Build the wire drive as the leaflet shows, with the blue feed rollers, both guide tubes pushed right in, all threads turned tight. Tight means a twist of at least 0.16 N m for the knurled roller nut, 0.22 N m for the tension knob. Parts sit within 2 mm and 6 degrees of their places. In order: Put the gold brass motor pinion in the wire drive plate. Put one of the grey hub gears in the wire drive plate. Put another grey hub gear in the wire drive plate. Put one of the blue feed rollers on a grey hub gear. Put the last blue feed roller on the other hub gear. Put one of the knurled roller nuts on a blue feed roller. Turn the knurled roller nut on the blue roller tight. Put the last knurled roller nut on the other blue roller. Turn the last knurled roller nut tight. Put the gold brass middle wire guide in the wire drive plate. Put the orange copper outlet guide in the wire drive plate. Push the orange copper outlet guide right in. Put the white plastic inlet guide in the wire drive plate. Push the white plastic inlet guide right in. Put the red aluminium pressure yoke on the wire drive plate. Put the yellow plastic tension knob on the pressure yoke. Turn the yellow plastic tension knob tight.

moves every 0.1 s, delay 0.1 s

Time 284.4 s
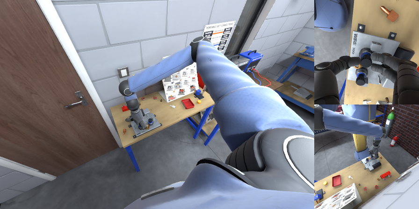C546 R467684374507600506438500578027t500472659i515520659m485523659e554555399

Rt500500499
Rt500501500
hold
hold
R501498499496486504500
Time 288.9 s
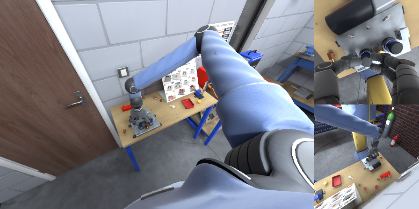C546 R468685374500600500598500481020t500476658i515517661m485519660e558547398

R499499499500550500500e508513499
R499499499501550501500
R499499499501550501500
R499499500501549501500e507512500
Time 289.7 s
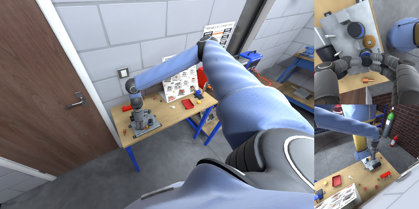C546 R468685374500600499503499400020t500477658i515517661m485519660e563555399

R499499500502550500500
R499499500502550500500e504510499
R499499500501550500500
R499499500501549499500e503507500
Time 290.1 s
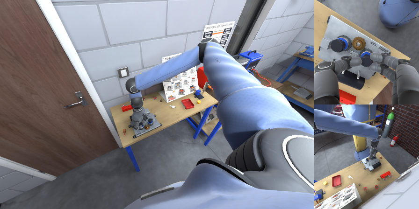C546 R468685374500600500436499423020t500476658i515518661m485519660e564557398

R500499500501550499500
R500499500501549499500
R500499500501548499500e502509499
R500499500501548499500
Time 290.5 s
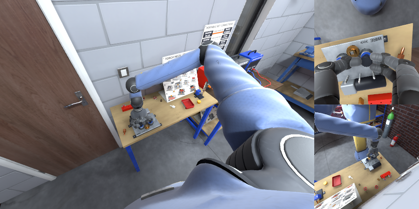C546 R468684374499600500400499495020t500476658i515517661m485519660e566561398

R500499500501548499500e501509499
R500499500500547499500t500511494i500489494m500489494e502504500
R500499500500542499500t500504498i500496498m500496498e496491501
R501499500500535499500t500499500i500501500m500501500e495490501
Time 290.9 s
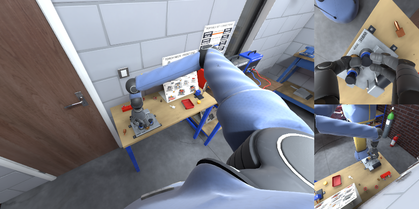C546 R467685374499600500416499554020t500476658i515517661m485519660e566564398

R501499499500521499500t500498500i500503500m500503500
Rt500497500i500504500m500504500
Rt500496500i500505500m500505500
Rt500496500i500508500m500505500
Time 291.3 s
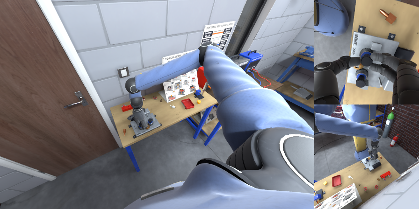C546 R468684374500600500438500579025t500474658i515520661m485521660e566561398

Rt500499500
Rt500501500i500503499
hold
hold
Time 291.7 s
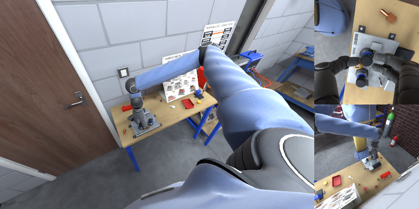C546 R468684374500600500438500578032t500472658i515526660m485526660e565561398

hold
R499499499500486500500
R499498499500471500500e499495500
R500498499500460500500
R500499499500453500500e500489501
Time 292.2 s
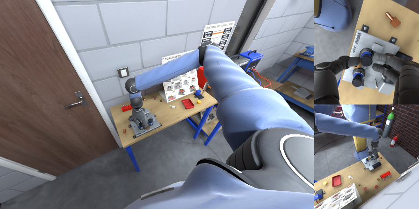C546 R468685374500600500423500564032t500472658i515526660m485526660e565560398

R500500498500450500500
R499498499500450500500
R500497499499451500500e497491501
R500499499500451500500
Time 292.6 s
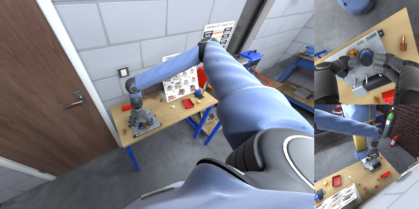C546 R468684374500600500400500498032t500472658i515526660m485526660e563555398

R499498499500450500500
R500499499500450500500e496490500
R500499499500450500500
R499498499500450500500e495488500
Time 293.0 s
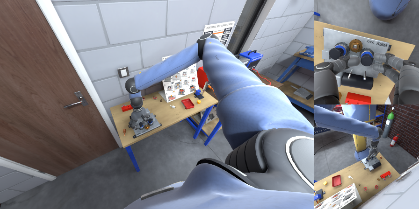C546 R468684374500600500428500431032t500472658i515526660m485526660e561551398

R500499498500451500500
R499498499500451500500
R500499499500450500500e496488500
R499498499500450500500
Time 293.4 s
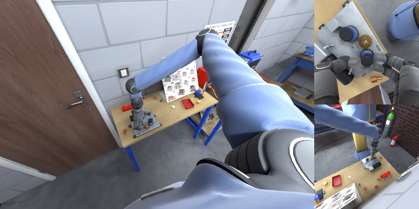C546 R468684374500600500502500400032t500472658i515526660m485526660e558545398

R499498499500450500500
R499499498500450500500e494491499
R499499498500450500500
R500498499500450500500
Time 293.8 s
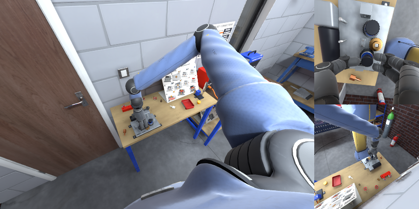C546 R467684374500600500569500428032t500472658i515526660m485526660e555540398

R500497500500451500500e495487499
R500499498500451500500
R499499498500450500500
R499499498500450500500e490488498
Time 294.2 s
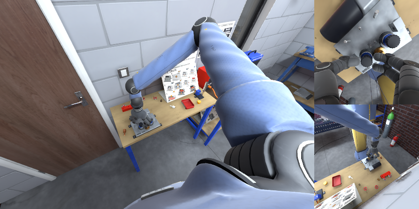C546 R468684374500600500599500484032t500472658i515526660m485526660e553536398

R500498499500452500500t500505500i500496500m500496500
R500498499500457500500t500506500i500495500m500495500e507508501
R500499498500464500500e518528503
R501500499500479500500t500498500i500495500m500495500e514524502
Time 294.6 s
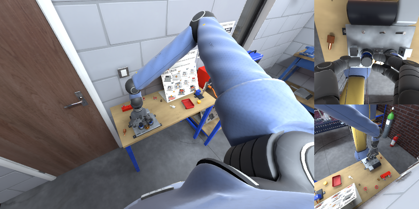C546 R468684374500600500586500551026t500475659i515524660m485523660e551533398

Ri500495500m500495500
Rt500498500m500499500
Ri500495500m500501500
Ri500495500
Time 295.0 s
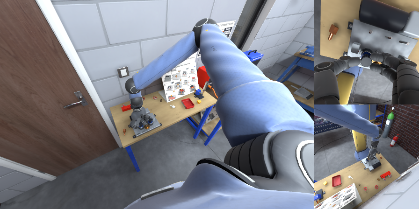C546 R467684374500600500575500567023t500473659i515518660m485519660e554537398

Rt500507497i500496498m500495498
R500499499500508500500t500513494i500491495m500489495
R499499498500521500500t500518491i500487492m500486493
R499498498500534500500t500513494i500490494m500489495
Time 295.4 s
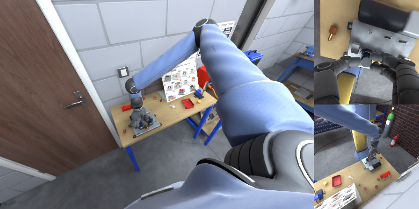C546 R468684374500600500578500563020t500475658i515517660m485519660e555538398

R499498498500544500500
R499499499500549500500t500514493i500487493m500487494e509513501
R499499499501550500500t500516492i500486493m500485494
R499499499501550500500i500486492m500485493
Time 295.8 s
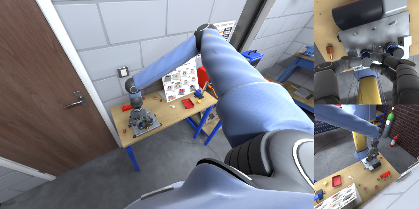C546 R468684374500600500600500508020t500476658i515517660m485519660e557543398

R499499499501550501500e510513500
R499499499501550501500
R499499499501550501500
R499499499501550501500
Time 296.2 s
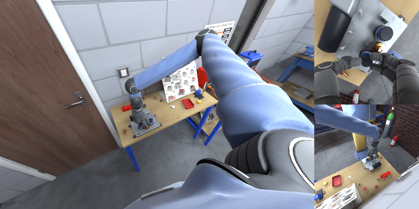C546 R468684374501600500573500432019t500477658i515517661m485519660e560550399

R499499499501550500500
R498499500501549500500e505509500
R498499500501549501500
R499499500501550501500e507508499
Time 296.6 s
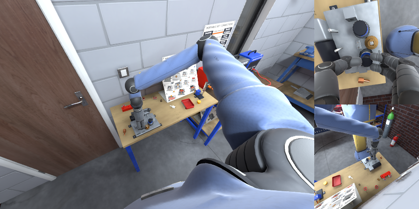C546 R468684374501600499518499402019t500477658i515518661m485520660e562553398

R499499500501550500500
R499499500501550499500
R499499500501550499500
R499499500502550500500e504510499
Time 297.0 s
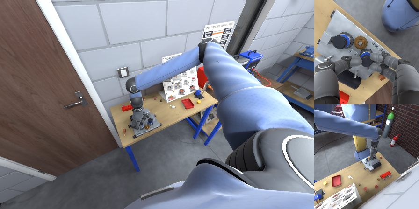C546 R468684374500600499447499415019t500477658i515518661m485519660e564557398

R499499500502549499500
R499499501501548499500
R499499501501548499500e502509499
R500499501501548499500
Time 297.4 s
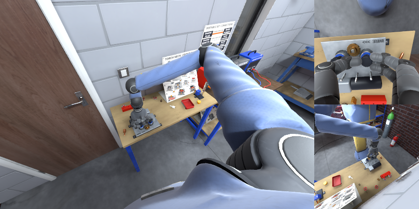C546 R468684374500600500404499472019t500477658i515518661m485519660e566562398

R500499501501548499500e501508499
R500499501500548499500
R500499500500546499500t500511495i500490495m500490495e500502500
R500499500500541499500t500503499i500498499m500497499e497488502
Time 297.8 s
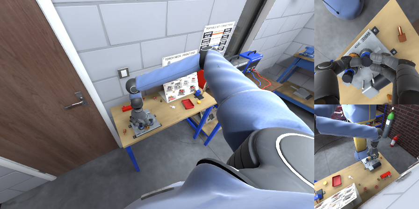C546 R468685374499600500409500542019t500477658i515517660m485519660e567566398

R500499500500532499500t500499500i500501500m500501500
R501499500500518499500t500498500i500503500m500503500
Rt500497499i500504500m500504500
Rt500495500i500507500m500506500
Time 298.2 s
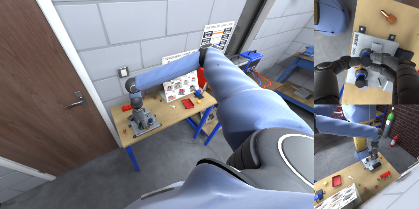C546 R468684374500600500438500578023t500475659i515519661m485520660e566563398

Ri500508499
Rt500499500i500505499
Rt500501500i500502500
Rt500502500
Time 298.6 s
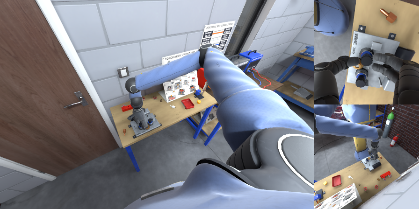C546 R468684374500600500438500578033t500471658i515526660m485526660e566563398

hold
R499499499
Re501499500
hold
hold
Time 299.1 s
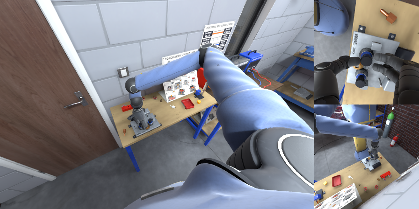C546 R468684374500600500438500578032t500472659i515526660m485526660e566563398

R500499498500486500500
R500499499500471500500e500496500
R500498499500460500500
R500498499500455500500e500490501
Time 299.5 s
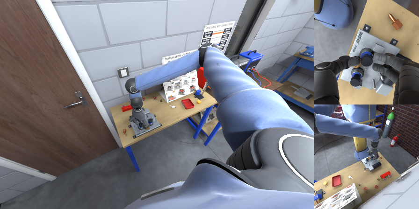C546 R468685374500600500419500558032t500472659i515526660m485526660e565562398

R499499499500453500500
R499498499500452500500
R499498499500452500500
R500499499500452500500
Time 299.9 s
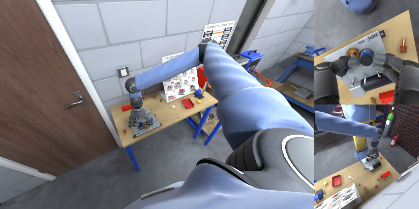C546 R468684374500600500400500492032t500472659i515526660m485526660e564557398

R500499498500452500500
R500498498500452500500e495485501
R499498499500452500500
R499498500500452500500
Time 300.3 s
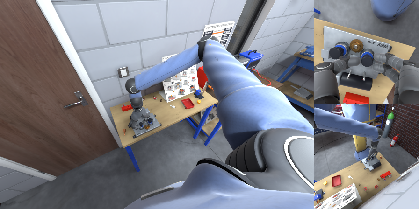C546 R468684374500600501430500428032t500472659i515526660m485526660e563554398

R500500498499452499500e495492500
R500498499500452500500
R499498499500452500500e495489500
R499497499500451500500
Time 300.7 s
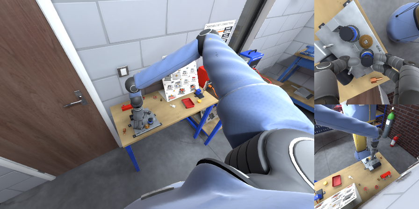C546 R468683374500600500504500400032t500472659i515526660m485526660e560547398

R499499499500450500500e495490500
R500500498500450500500
R500498499500450500500e494488499
R500499499500450500500
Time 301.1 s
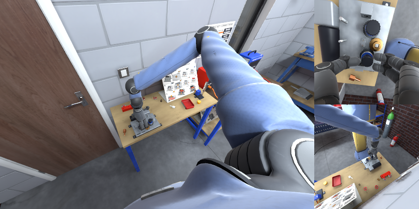C546 R468685374500600500563500422032t500472659i515526660m485526660e558544398

R499498499500450500500e493488499
R499498499500450500500
R499498499500450500500
R500499498499450500500e494489499
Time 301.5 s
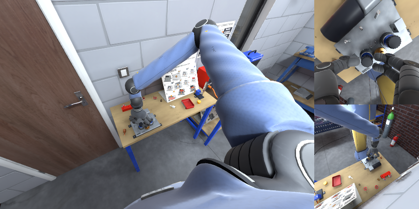C546 R468684374500600500599500486032t500472659i515526660m485526660e554538398

R500499498500450500500
R499498499500450500500
R500499498500450500500e492489498
R500498499500450500500
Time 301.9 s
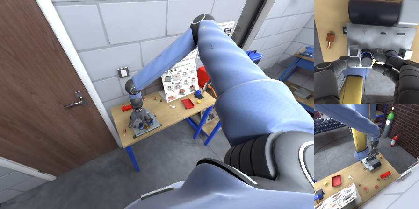C546 R468685374500600500582500557032t500472659i515526660m485526660e551534398

R500498499500450500500
R500498499499451500500t500503500i500496500m500496500
R499498499500456500500t500505500i500495500m500495500e504505501
R500499498500463500500t500501500i500495500m500495500e516522504
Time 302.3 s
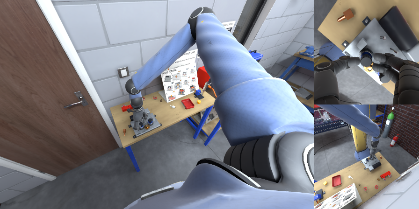C546 R468684374500600500524500597029t500473659i515525660m485525660e547528397

R501500498500478500500t500499500i500495500m500495500e515522503
R501500500500492500500i500495500m500495500
Ri500495500m500495500
Ri500495500m500495500
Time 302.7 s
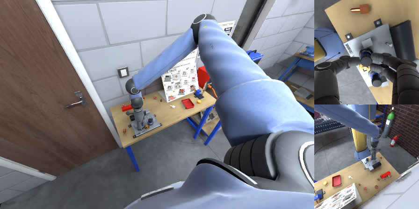C546 R468684374500600500496500600024t500473659i515519660m485519660e551533397

Ri500499500m500495500
R499498498t500505498i500498498m500498498
R499498498500506500500t500512495i500493496m500493496
R499499498500519500500t500517492i500488493m500489493
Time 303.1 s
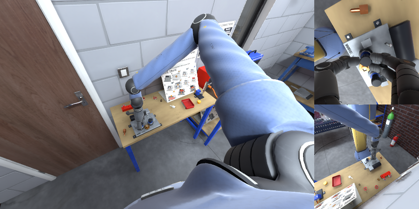C546 R468684374500600500497500600022t500473659i515518661m485517661e552533397

R499498498500533500500m500488493
R499498498500543500500i500487493m500487493
R499498498500549500500t500516491i500486492m500486492
R499498499500550500500e508513501
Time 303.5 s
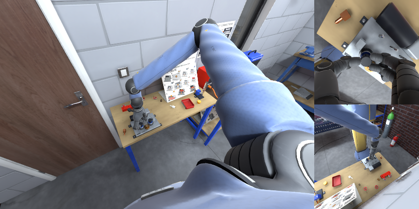C546 R468684374500600500547500588020t500475659i515518660m485517661e554537398

R498498499500550500500
R498498499500550500500
R498498499500550500500e508514500
R498498500500550501500
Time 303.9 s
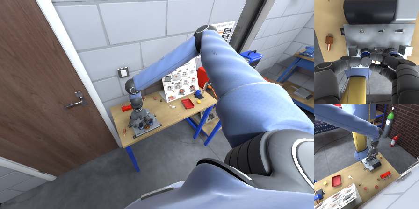C546 R468685374501600500594499533020t500475658i515518660m485517661e557543398

R498498500501550501500
R498498500501550501500e507512500
R498498500500550500500
R498499501500550501500
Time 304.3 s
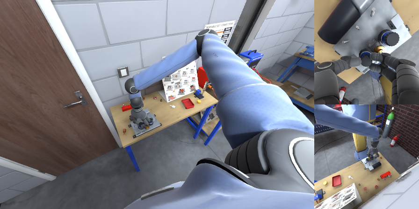C546 R468684374501600500592499461020t500476658i515518660m485518661e559548399

R499498501501550501500
R499498501501550501500e508509500
R499499501501550500500t500515492i500485492m500484491
R499499501501550500500
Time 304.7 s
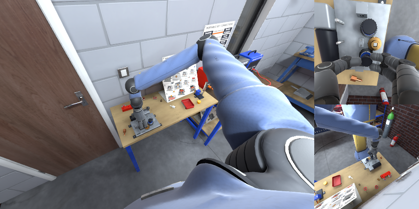C546 R467685374500600499541499409020t500476658i515518661m485518661e562553399

R499498501501550500500e507512499
R500499501502550500500
R500499501502550500500e506510499
R500499501502550500500
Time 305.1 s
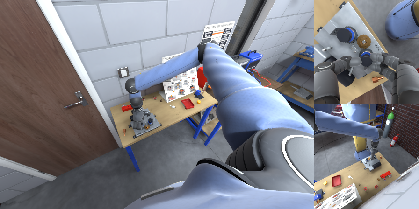C546 R467685374500600499469499405020t500476658i515518660m485518660e564558398

R500499500501550500500e506509499
R500499500501549500500
R500499500501548499500
R500499500501546499500e500501500
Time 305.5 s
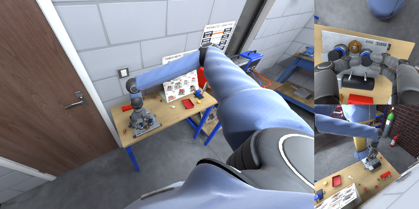C546 R467685374499600499414499449020t500476659i515518660m485518660e566562398

R500499501501542499500e495489501
R500498502502533499500
R500498503501518499500i500490494m500481490
Re499498500
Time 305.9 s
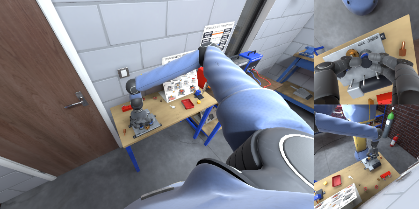C546 R468685374499600500400499499018t500476658i515513660m485520661e565561399

hold
Rt500516493i500490495m500480490
Rt500511495i500493496m500489495
Rt500502499i500499499m500498499
Rt500499500i500501500m500501500
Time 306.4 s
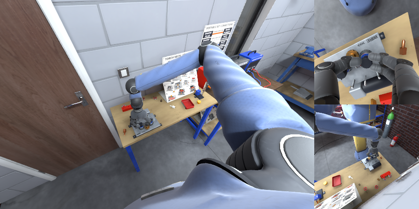C546 R468685373500600499400500501019t500475658i515513660m485521661e565560399

Rt500497500i500503500m500502500
Rt500496500i500504500m500503500
Rt500496500i500505500
Rt500498500m500502500
Rt500501499i500503499
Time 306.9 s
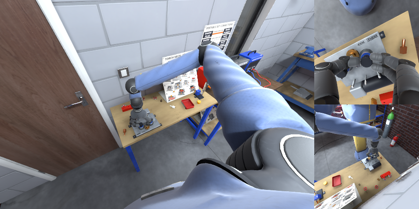C546 R467685374500600500400500502028t500471658i515519660m485524661e565560398

Rt500502500
Rt500502500i500500499
Ri500499499
Ri500498500
R500498499
Ri500497500
